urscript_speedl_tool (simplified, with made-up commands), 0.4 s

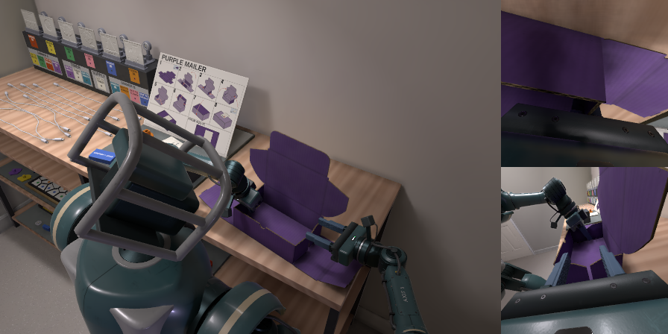R 196 767 714, -77 14 63, 63 -3 78, 55. L 19 846 875, 27 91 32, -76 0 65, 2. Base. Camera 1726, 1 61 79, 100 -2 0

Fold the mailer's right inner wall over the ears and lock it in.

right: speedl(in_tool([-0.025, -0.009, -0.066, 0.15, -0.36, -0.53]), a=5)
right: rq_move(255)
left: speedl(in_tool([0.000, 0.000, 0.000, 0.00, 0.00, 0.00]), a=5)
left: rq_move(254)
set_base([0.000, 0.000, 0.000])
